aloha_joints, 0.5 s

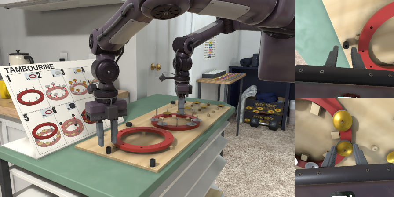R joints 97 28 -115 99 -68 2 130, 465 -112 40, 0 0 -100, 50 -87 0, 39. L joints 101 58 -119 92 -70 5 98, 491 356 51, 0 0 -100, -42 -91 0, 30. Torso joints 767. Base. Camera 24 887 334, 51 -83 -22, -85 -52 0
[1.761, 1.017, -2.074, 1.598, -1.223, 0.088, 1.707, 0.27, 1.688, 0.494, -2.000, 1.725, -1.182, 0.043, 2.263, 0.35, 0.767, 0.000, 0.000, 0.000]

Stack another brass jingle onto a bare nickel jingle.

[1.761, 1.017, -2.075, 1.597, -1.223, 0.088, 1.707, 0.27, 1.685, 0.491, -2.000, 1.721, -1.180, 0.040, 2.263, 0.46, 0.767, 0.000, 0.000, 0.000]
